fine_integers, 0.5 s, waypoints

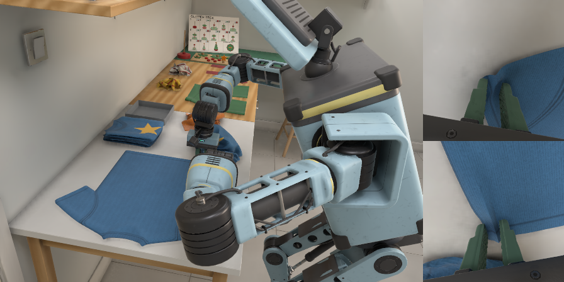R 435 -163 15, 0 -1 -100, 100 -1 0, 17. L 347 153 15, 0 0 -100, 100 -1 0, 18. Base. Camera 293 874 691, 9 -87 -49, -98 -15 9
43520,-16253,1458,22289,22029,-48,1749,34746,15339,1464,22267,22144,17,1795,0,0,0

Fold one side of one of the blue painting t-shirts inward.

43971,-16223,1357,22289,22023,-30,950,35284,15380,1296,22262,22153,35,931,-11,25,0
